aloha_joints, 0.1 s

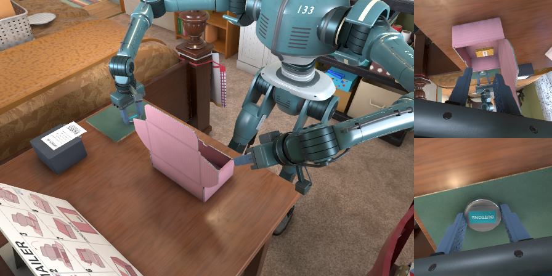R joints 86 51 -107 81 91 -71 -62, 508 -334 24, -2 -1 -100, 100 4 -2, 52. L joints 93 51 -98 80 135 -65 86, 537 182 190, 2 -71 -71, 93 -24 27, 33. Torso joints 379. Base. Camera 969 447 724, -54 -49 -68, -67 74 0
[1.626, 0.886, -1.712, 1.396, 2.361, -1.134, 1.507, 0.30, 1.506, 0.887, -1.868, 1.416, 1.585, -1.245, -1.082, 0.47, 0.379, 0.000, 0.000, 0.000]

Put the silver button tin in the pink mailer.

[1.629, 0.887, -1.711, 1.398, 2.361, -1.136, 1.509, 0.30, 1.541, 0.891, -1.883, 1.434, 1.599, -1.260, -1.073, 0.45, 0.378, 0.000, 0.000, 0.000]
